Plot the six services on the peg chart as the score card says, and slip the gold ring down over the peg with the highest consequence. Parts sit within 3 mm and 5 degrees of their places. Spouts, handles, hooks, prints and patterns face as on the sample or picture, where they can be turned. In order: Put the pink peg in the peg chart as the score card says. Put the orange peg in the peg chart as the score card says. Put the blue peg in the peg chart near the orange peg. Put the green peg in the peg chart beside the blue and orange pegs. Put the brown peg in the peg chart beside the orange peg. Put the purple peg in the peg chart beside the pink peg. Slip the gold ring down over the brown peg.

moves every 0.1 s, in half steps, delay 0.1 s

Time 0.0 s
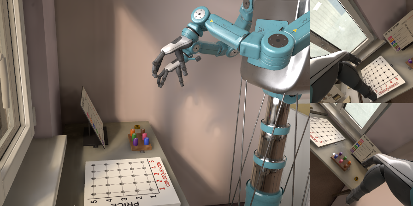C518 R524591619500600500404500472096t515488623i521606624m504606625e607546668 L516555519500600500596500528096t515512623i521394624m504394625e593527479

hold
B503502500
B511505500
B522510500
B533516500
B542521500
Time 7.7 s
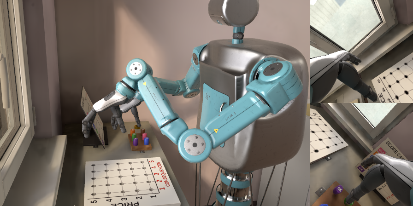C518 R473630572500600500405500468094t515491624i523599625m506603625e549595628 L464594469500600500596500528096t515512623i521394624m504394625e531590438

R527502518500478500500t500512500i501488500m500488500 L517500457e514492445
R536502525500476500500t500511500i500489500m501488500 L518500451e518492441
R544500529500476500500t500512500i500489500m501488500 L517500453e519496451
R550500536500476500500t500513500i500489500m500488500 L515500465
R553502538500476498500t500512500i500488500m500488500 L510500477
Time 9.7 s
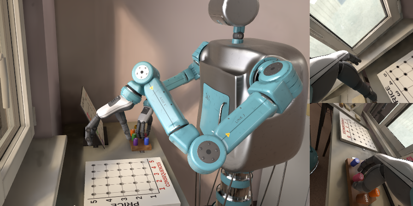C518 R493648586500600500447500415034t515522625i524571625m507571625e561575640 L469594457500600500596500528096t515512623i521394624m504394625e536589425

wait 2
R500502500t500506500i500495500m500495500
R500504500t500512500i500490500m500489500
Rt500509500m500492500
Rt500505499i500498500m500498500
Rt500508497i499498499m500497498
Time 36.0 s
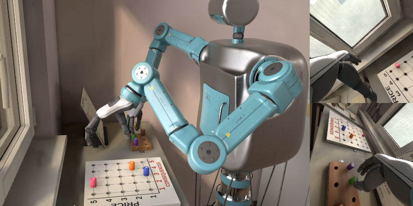C518 R480643583500600500447500415028t515525624i524568625m506569626e513534632 L469594457500600500596500528096t515512623i521394624m504394625e536589425

R502526502
R500514500
hold
hold
hold
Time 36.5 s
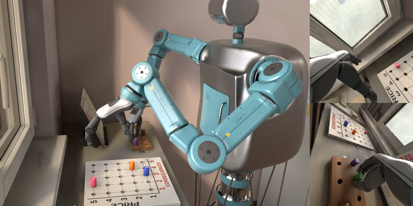C518 R480648583501600500447500415028t515525624i524568625m506569626e514538633 L469594457500600500596500528096t515512623i521394624m504394625e536589425

hold
R502502502t500504500i500495500m500494500
R502504502
R500504502t500504500i500495500m500494500
Rt500504500i500495500m500495500
Ri500496500
R500498500t500501500i500499500m500499499
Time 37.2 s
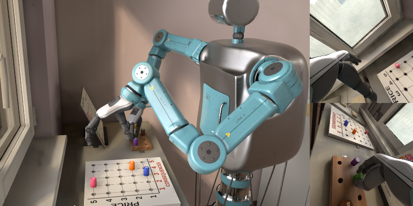C518 R480648584501600500447500415018t515529624i524562626m506562626e513538633 L469594457500600500596500528096t515512623i521394624m504394625e536589425

R500488500t501505499i499498499m500497498
R500474498t501510497i499496498m500495497
R500452494t501511497i499495498
R503438488t501511497i499494498m500494498
R508440472
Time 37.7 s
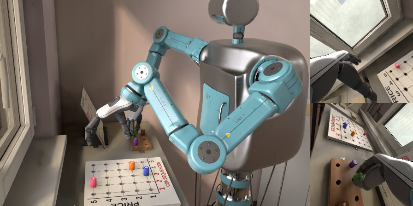C518 R480641583500600500447500415015t515531624i524561625m507561625e515530632 L469594457500600500596500528096t515512623i521394624m504394625e536589425

R514450451e573536549
R519468427
R519486407
R517496399e550688508
R521498397e534690474
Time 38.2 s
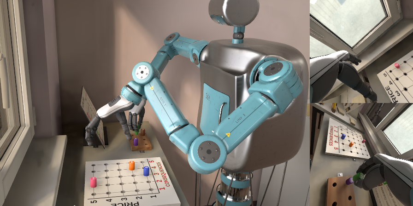C518 R484632565501600500447500415015t515531624i524561625m507560625e531558641 L469594457500600500596500528096t515512623i521394624m504394625e536590425

R522500393
R524500393
R524500393
R524500393
R523506397498500502500
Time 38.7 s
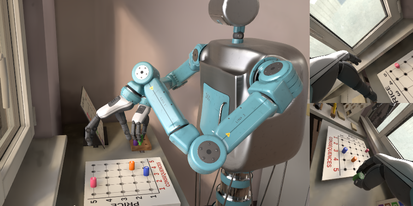C518 R489632540500600500447500415015t515531624i524561625m507560625e530589627 L469594457500600500596500528096t515512623i521394624m504394625e536589425

R523512401
R517528423
R512546451500498500500
R506550476
R503538492
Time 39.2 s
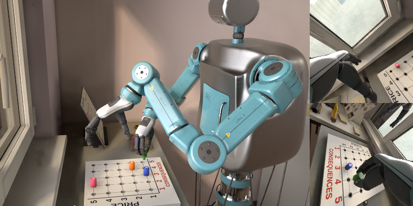C518 R494639517500600500447500415015t515531624i524561625m507560625e529607605 L469594457500600500596500528096t515512623i521394624m504394625e536589425

R502522500
R500510502
R500504500
hold
hold
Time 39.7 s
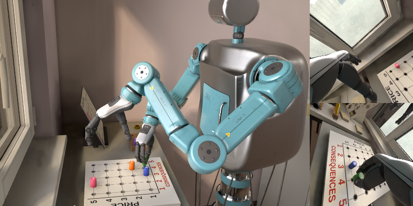C518 R494643517500600500447500415015t515531624i524561625m507560625e530608605 L469594457500600500596500528096t515512623i521394624m504394625e536589425

hold
R500502500
R498504500500502500500
R498508500t500511497i500495499
R498510500
R500510500
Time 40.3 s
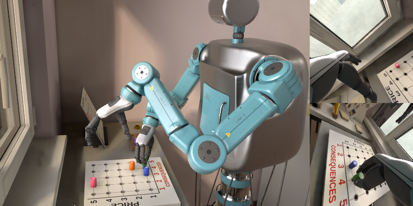C518 R494644517500600500447500415015t515531624i524561625m507560625e530608605 L469594457500600500596500528096t515512623i521394624m504394625e536589425

R500510500
R500512500
R500512500
R500510500
R500510500
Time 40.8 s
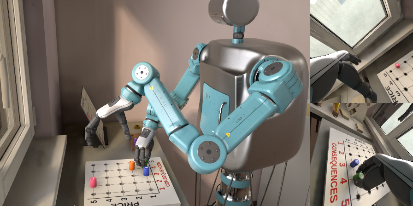C518 R494648517500600500447500415015t515531624i525561625m507560625e532608605 L469594457500600500596500528096t515512623i521394624m504394625e536589425

R500508500
hold
hold
R500502500500502500500t501508498i499497499m499496499
Rt500502500i500499500m500499500
R500502500500502500500t500499500i500501500m500501500
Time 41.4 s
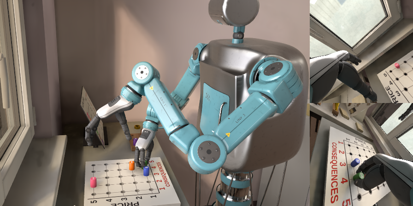C518 R494648517500600500446499416015t515531624i524561625m507561625e532608605 L469594457500600500596500528096t515512623i521394624m504394625e536589425

Rt500499500i500501500m500501500
Rt500498500i500502500m500502500
R502500502t500498500i500503500m500503500
R502488502t500495500i500506500m500507500
R500470502
R498448506t500498500
